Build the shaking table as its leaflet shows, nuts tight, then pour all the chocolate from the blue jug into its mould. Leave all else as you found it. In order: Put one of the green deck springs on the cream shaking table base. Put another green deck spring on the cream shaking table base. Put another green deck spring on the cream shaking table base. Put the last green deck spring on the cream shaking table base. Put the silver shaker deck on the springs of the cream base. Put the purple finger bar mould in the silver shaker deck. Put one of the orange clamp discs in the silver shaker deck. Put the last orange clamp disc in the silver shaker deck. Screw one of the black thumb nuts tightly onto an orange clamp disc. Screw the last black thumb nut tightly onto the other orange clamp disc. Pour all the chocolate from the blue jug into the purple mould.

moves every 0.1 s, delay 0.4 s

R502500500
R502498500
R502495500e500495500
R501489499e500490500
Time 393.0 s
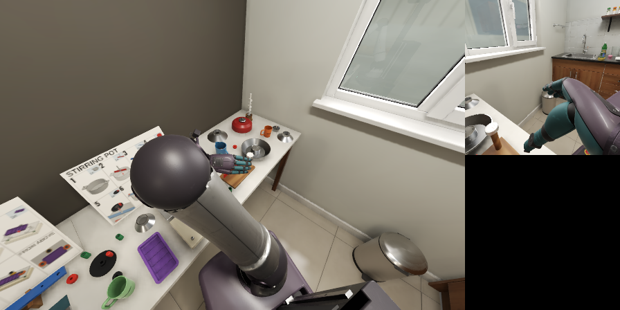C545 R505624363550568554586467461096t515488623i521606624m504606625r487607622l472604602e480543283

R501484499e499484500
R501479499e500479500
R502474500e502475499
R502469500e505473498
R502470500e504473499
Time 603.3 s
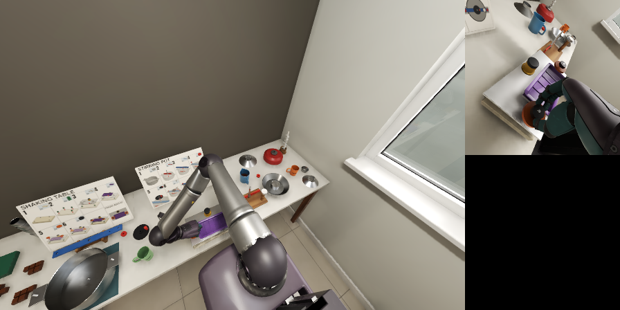C545 R448720323501600502582498557024t513525625i524565626m506562625r490543556l478542551e480618350

Rr499501503l500500502
Rr500500502
Rr500500502l501500502
hold
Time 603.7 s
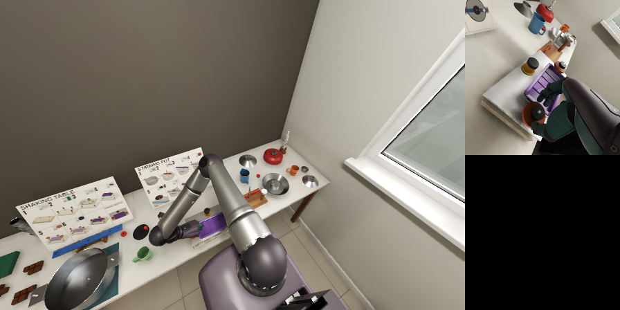C545 R448720323501600502582498557038t515519624i524573626m506572625r490542560l478540555e480618350

Rr500500502l500500502
Rt500505500i500494500m500494500r500499502
R499499499
R498499499500501501500i500494500m500494500l501499501
R498500499500503500500t500504500i500494500m500494500
R500500500500504500500t500504500i500494500m500494500
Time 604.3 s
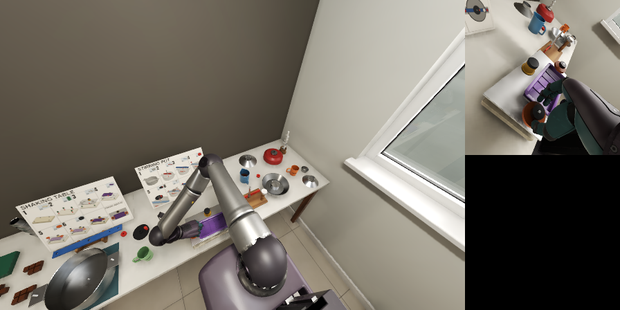C545 R448720323501600502582498557037t515521624i524572626m507573626r490541565l478540558e480618350

R501500500500506500500t500504500i499499499m500494499
R501499499500511501500t501506499i499495499m500496498r500500499
R500500499500524500500t502519494i498490496m499491495r500500497l500501498
R500500500500537500500t504529489i498484495m499486493l501500497
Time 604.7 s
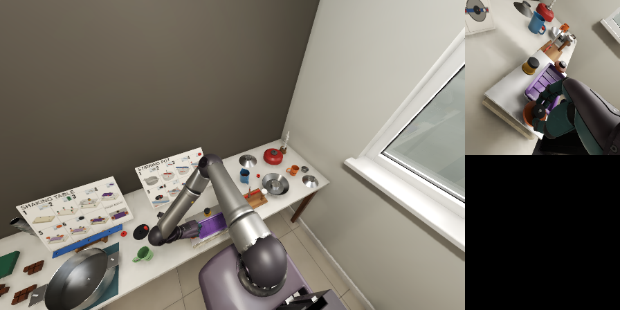C545 R447720323501600502583498556025t515526624i524566626m507566626r490540566l479539560e479618350

R501499500500546500500t504529489i497484494m499485493r500500497e515518507
R501499500500549500500t505530488i497482494m499484493r500500497l501500497
R501499500500550500500r500500497
R501499500500547500500r500500497l500500498
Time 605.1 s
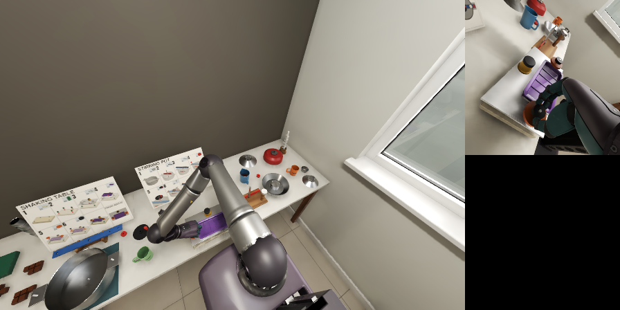C545 R447720323501600502592498539021t514528624i524564626m506564625r490540565l479539558e481621351

R501499500500533500500r500500497l500500498
R501499500500517500500
Rt505530487r500501497l500501498
hold
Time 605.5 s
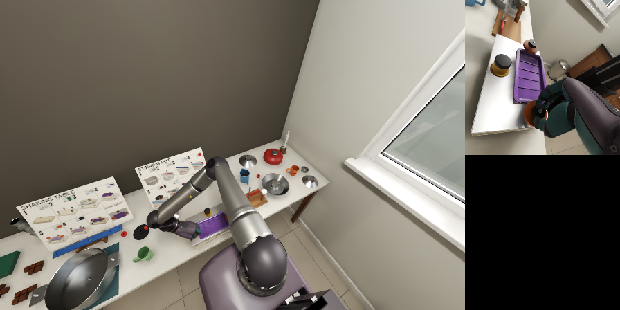C545 R447721323502600502599498489020t514529624i524564626m506563625r490540562l479539555e486625353

hold
R502499500500524501500r499501499l500501499e520509506
R502499501500548501500
R502499501500566500500
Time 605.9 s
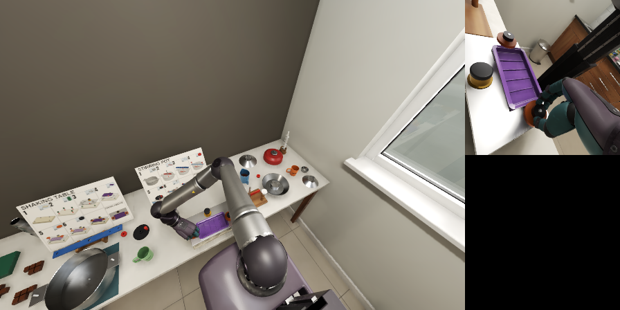C545 R447721323503600501592498461020t514529624i524564626m506563625r491540559l479539553e491627354

R502499501500567500500r500501499l500501499
R501498501500549500500
Rt510531488r500501499
hold
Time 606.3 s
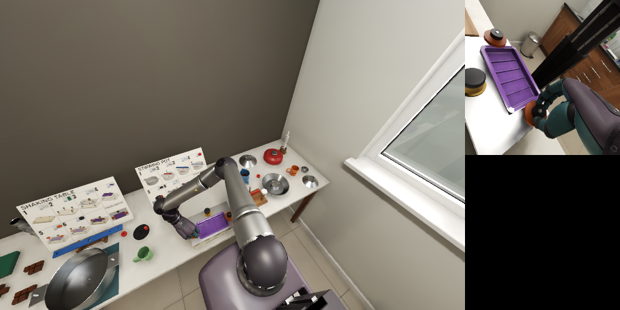C545 R447721323503600501580498440020t514529624i524564626m506563625r490541557l479541552e497629356

R500499500500503501500t514531488i497485494m499483492r500501500
hold
hold
Rt511524493i498488496m499487495
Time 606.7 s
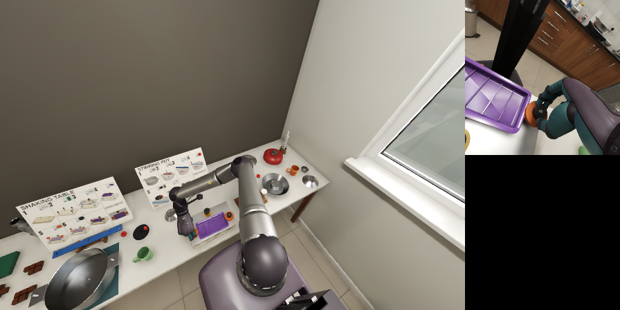C545 R447721324503600499531498405019t508529623i524562625m506564626r490542556l478542551e511631359

Rt504508498i499496499m500495498
Rt500499500i500501500m500501500
Rt500497500i500503500m500503500
Rt500495500i500505500m500505500
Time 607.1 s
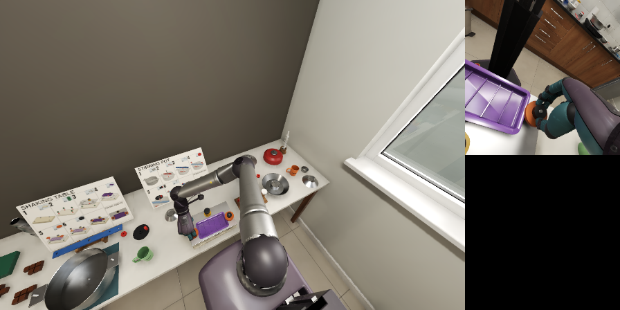C545 R447721324502600499529498404020t509528623i524562625m506564626r490543556l478542551e512631359

Rt503492500i500509499m500508499r500498503l500498504
Rt504495500i499509499m500506499r500499503l500499503
Rt505498501i499505500m500503500r500498506l501498506
Ri499500501l501500503
Rm500499500l500500503
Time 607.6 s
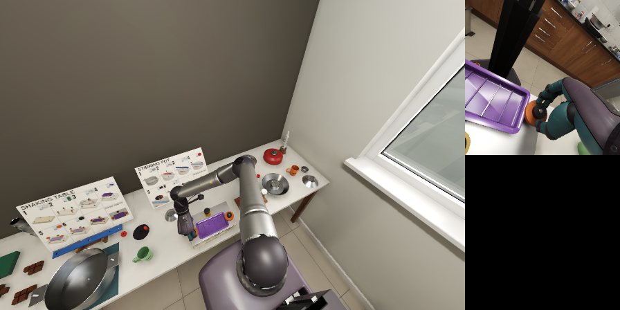C545 R447721324502600499529498404028t509525623i525567626m506569626r490543556l478542551e513631359

Rr500500502l500500502
Rt501500500r500500502
Rr500500502
Rr500500502l500500501
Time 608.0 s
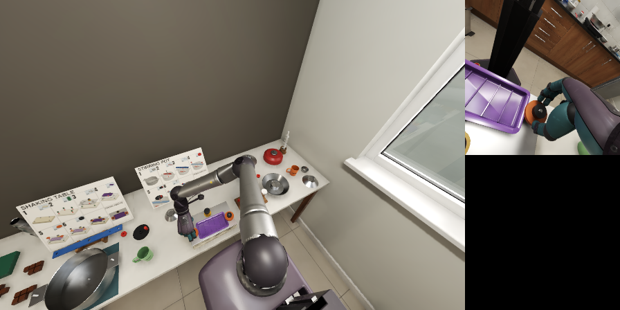C545 R447721324502600499529498404037t514521624i524573626m506573626r490541562l479540556e513631359

Rt500505500i500494500m500495500r500500502l501499501
R501499499
R500499498500501500500t500505500i500493499m500495500
R500499498500502500500t500504500i500493499m500495500
R500499499500504500500t500504500i500494500m500495500
R501499500500507500500t500499500i500499500m500495500
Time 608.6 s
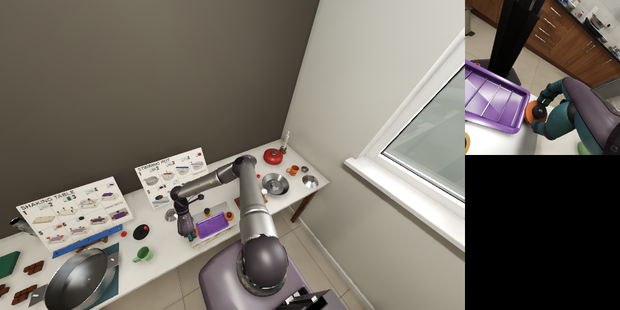C545 R447721324502600499529498404032t515523624i523569626m506570625r490540566l479539559e513631359

R501500500500511500500t500506499i499497499m500498499
R501500500500524500500t502519494i498491496m500492496r500500498l500501498e525506500
R501500500500537500500t504531488i498485494m499487493r500500497l500500497
R501499500500546500500t505533487i498483494m499484493
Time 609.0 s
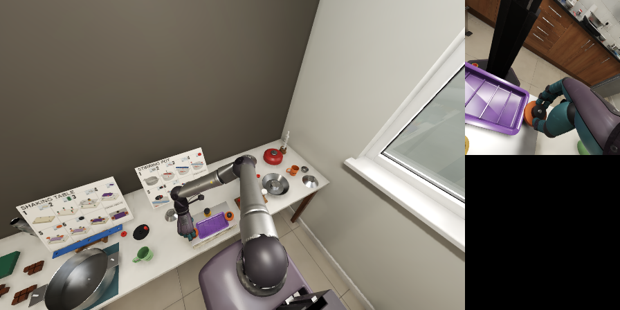C545 R447721323503600499526498403024t515526625i524564626m506565626r490540566l479539559e513631359

R500499500500549501500i497483494m499483493r500500497l501500497
R500499499500550501500t510530488r500500497
R499498500500548501500t513530488m500483493l501501498
R499498500500534501500t516530488r500500497l500500498
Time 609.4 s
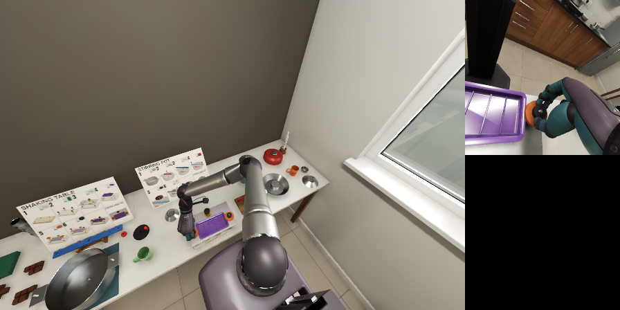C545 R447721324503600498495498400020t511529623i525563625m506565625r490540564l479539557e520633359

R500498500500518501500t518530488l500500498
hold
Rt520531487r500501498l500501498
hold
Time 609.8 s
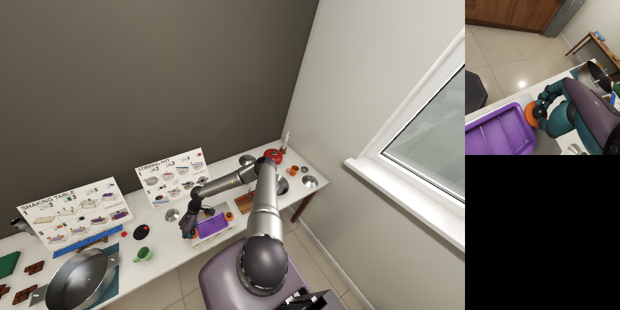C545 R447721324501600497442498419017t505531623i525561625m506564625r490540561l479540554e536631358

Rt514524492i497488496m499488495
Rt506508499i499496499m499496499r500500501l500499501
Rt500499500i500501500m500501500r500499501
Rt500497500i500503500m500503500
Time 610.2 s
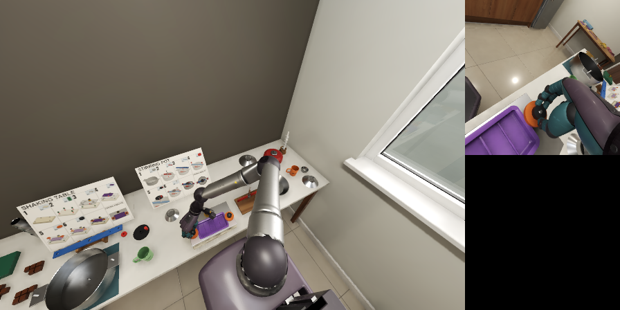C545 R447721323500600497435498424017t506531623i525561625m507564625r491541558l479540552e539629357

Rt500495500i500505500m500505500
Rt505491501i500509500m500509500r500500503l500500502
Rt507493501i499509500m500506500r500500504l500501504
Rt507496501i499505500m500503500r500499503l500500504
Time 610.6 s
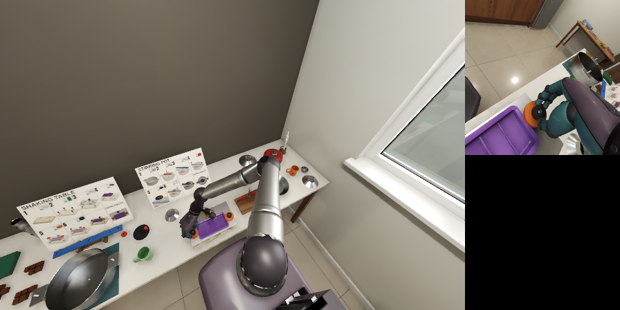C545 R447721324500600497435498424020t505529623i525563625m507565625r491540559l479539553e539629358

Rt505499501r499500502l500500503
Ri499499500r499500502
Rr500500502l500500502
Rt501501500r500500502
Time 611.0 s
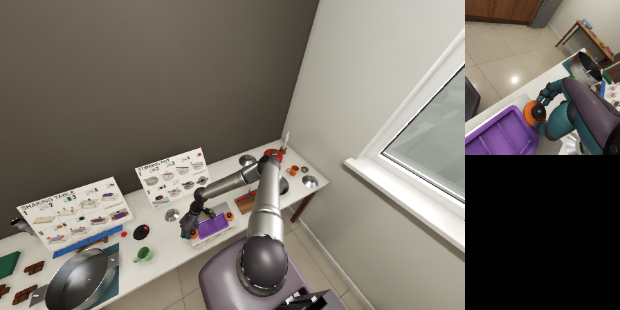C545 R447721324500600497434498425037t510521624i525573625m507573625r491540562l478540555e539629357

Rr500500502
Rl501500501
Rr500501501
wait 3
R501500499
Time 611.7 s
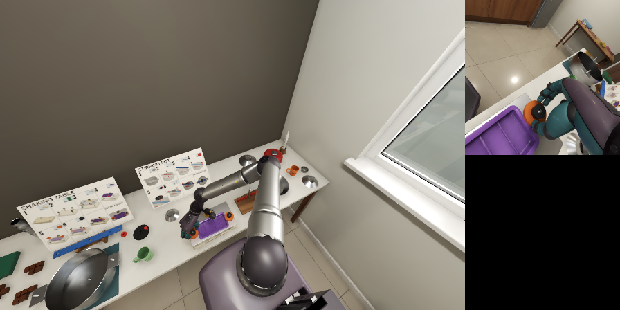C545 R447721324500600497434498425036t514521625i524572625m507573625r490540566l479539559e539628357

R500501499
hold
R500500499
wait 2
R501499499500501500500t501506500i500496500m500495500
hold
R501499499500502500500i500496500m500495500
R501500499500504500500t500500499i500496500m500495500
R501500499500507500500t500499500i500496500m500495500
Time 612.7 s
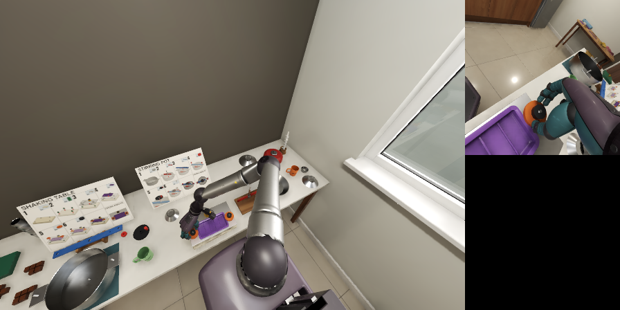C545 R446721323500600497434498425036t514521625i524572625m507573625r490540566l479539559e539629358

R501499499500511500500i500496500m500495500
R501499500500521500500i500496500m499500500
R501501500501532499500i500495500
R501501499500535500500t501510498i499496499m499494498
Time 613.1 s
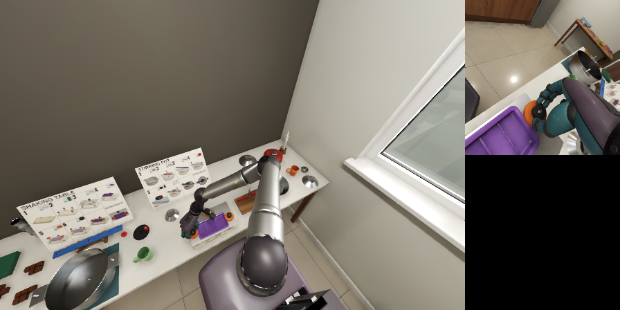C545 R447721323500600497432498426027t515526625i524567625m507567625r490540566l479539559e539628357

R501500497500530500500t502523493i498490496m500487495r500500497l500500498
R501499498499524501500t504533487i497485494m500482492e405417487
R500497500500521501500t506533487r500500497l501500497
R500497501500523501500t508533487i498485495m499482492r500500497
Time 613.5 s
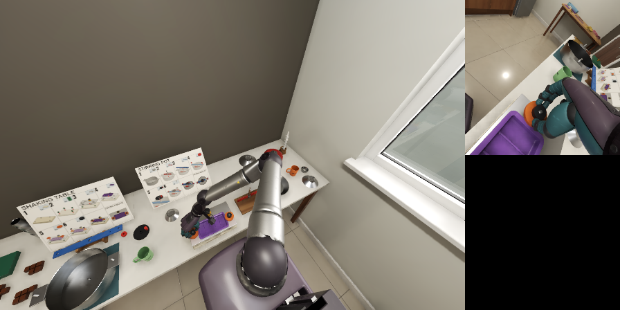C545 R447722323500600497418499443026t515525625i524564626m506566626r490540566l479539559e539621358

R500497501501530500500t510532487r500500497l501501498
R501498501501538500500t512533487r500500497l500500498
R501498502502532499500t514533487i497488495m498481491r500500497l500500498
R502499503502519499500
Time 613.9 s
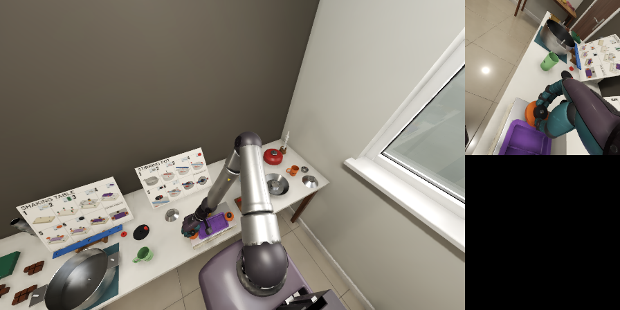C545 R447722323499600496404498472020t510528624i524562625m507564625r490540563l479539557e512594355

Ri497491496m497479490r500501497l500501498
hold
hold
Rt511527490i498492497m498481492l500500499
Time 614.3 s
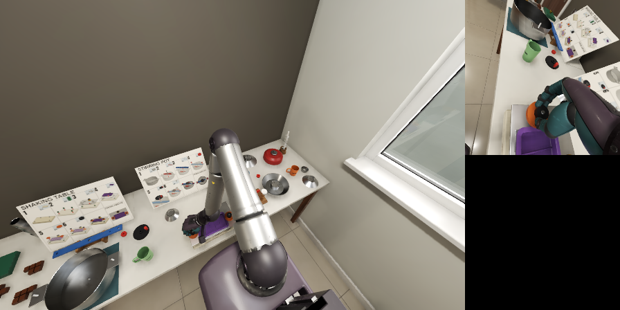C545 R447721323498600497400498510018t511529624i524559624m508565626r490540560l479540555e492587349

Rt505512497i499497499m499492497
Rt500499500i500501500m500501500r500500501l500500501
Rt500497500i500503500m500503500l500500501
Rt500495500i500504500m500504500
Rt502493500i500509500m500507499r500500502l501499502
Rt503494500i499510500m499505499l501498503
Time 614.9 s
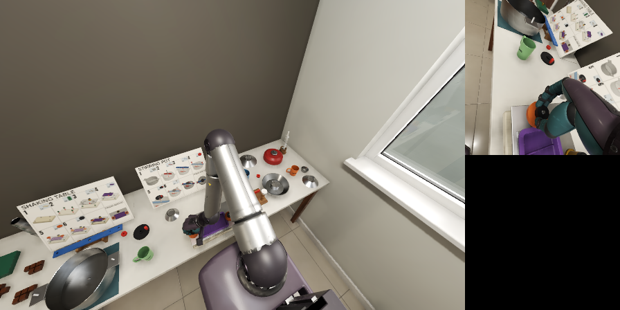C545 R447721323498600498401498515019t511529624i523559624m508566626r490541557l478541552e490587348

Rt503497500i499509500m499502499r499501504l501498503
Rt502500501i500503501m499499500r499500504l500499503
Rm499499500
Rr500500502l500500502
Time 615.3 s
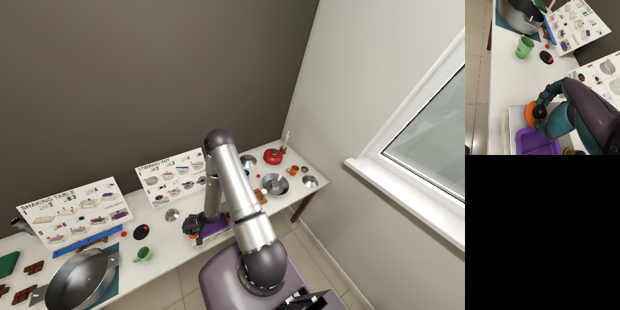C545 R447721324498600498401498516033t512523624i524568625m508572626r491541559l479540554e490587347

Rt501500500i500499500r500500502
Rr500500502l500500501
Rl500501501
R501499499500499500500
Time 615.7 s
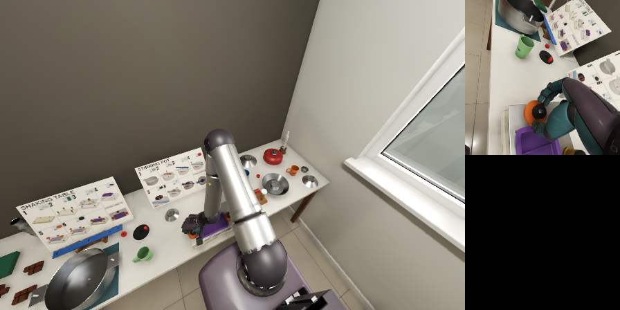C545 R447721324498600498401498516037t514521625i524573626m506573625r490541563l479538558e490587347

R500499498500486500500r500499501e527506512
R500499498499469501500e562517525
R501499499499457501500e593533533
R502500503500456501500
R502500506502458500500e607576521
R501499508502459501500e586582509
